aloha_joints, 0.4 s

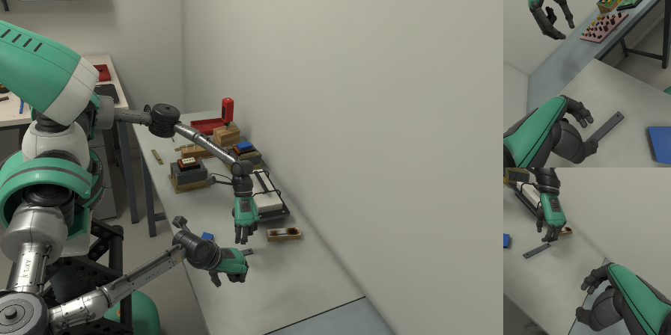R joints 83 97 -84 130 76 -49 20, 410 -317 191, 0 0 -100, 95 30 0, 30, tips 15 25 124, 24 69 126, 6 70 125, -10 40 66, -22 39 59. L joints 79 13 -88 65 102 -58 -48, 508 -79 85, -1 5 -100, 5 100 5, 27, tips 15 -26 124, 24 -68 125, 7 -68 125, -10 -40 66, -22 -39 60. Torso joints 291. Base. Camera 244 -912 1005, 26 76 -59, 96 -26 8
[1.377, 0.222, -1.534, 1.143, 1.777, -1.013, -0.835, 0.28, 0.015, -0.026, 0.124, 0.024, -0.068, 0.125, 0.007, -0.068, 0.125, -0.010, -0.040, 0.066, -0.022, -0.039, 0.060, 1.441, 1.701, -1.459, 2.266, 1.328, -0.863, 0.348, 0.31, 0.015, 0.025, 0.124, 0.024, 0.069, 0.126, 0.006, 0.070, 0.125, -0.010, 0.040, 0.066, -0.022, 0.039, 0.059, 0.291, 0.000, 0.000, 0.000]

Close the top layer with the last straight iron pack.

[1.394, 0.057, -1.574, 1.009, 1.660, -0.907, -0.560, 0.28, 0.015, -0.026, 0.124, 0.024, -0.068, 0.125, 0.007, -0.068, 0.125, -0.010, -0.040, 0.066, -0.021, -0.039, 0.060, 1.442, 1.701, -1.458, 2.268, 1.328, -0.865, 0.350, 0.31, 0.015, 0.025, 0.125, 0.024, 0.069, 0.126, 0.006, 0.069, 0.125, -0.010, 0.040, 0.066, -0.022, 0.039, 0.059, 0.291, 0.000, 0.000, 0.000]
